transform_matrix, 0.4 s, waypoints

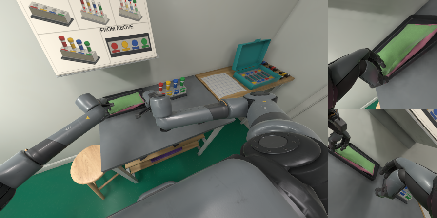R 527 -104 945, 28 0 -96, 96 -1 28, 44, tips 17 17 123, 26 77 125, 6 77 125, -13 40 66. L 653 132 846, -1 1 -100, -100 8 1, 25, tips 17 -26 124, 25 -69 124, 6 -66 125, -13 -40 67. Base. Head -22 51. Camera 121 -28 1411, 58 -24 -78, -37 -93 0
right matrix: 0.009 0.961 0.277 0.527 1.000 -0.009 -0.002 -0.104 0.001 0.277 -0.961 0.945; gripper: 0.044; thumb: 0.017 0.017 0.123; index: 0.026 0.077 0.125; middle: 0.006 0.077 0.125; ring: -0.013 0.040 0.066
left matrix: -0.078 -0.997 -0.005 0.653 -0.997 0.078 0.010 0.132 -0.009 0.006 -1.000 0.846; gripper: 0.025; thumb: 0.017 -0.026 0.124; index: 0.025 -0.069 0.124; middle: 0.006 -0.066 0.125; ring: -0.013 -0.040 0.067
base: 0.000 0.000 0.000
head: -0.384 0.892

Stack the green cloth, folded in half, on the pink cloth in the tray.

left matrix: -0.069 -0.998 0.003 0.625 -0.998 0.069 0.008 0.136 -0.008 -0.003 -1.000 0.871; gripper: 0.030; thumb: 0.017 -0.025 0.124; index: 0.025 -0.070 0.124; middle: 0.006 -0.070 0.124
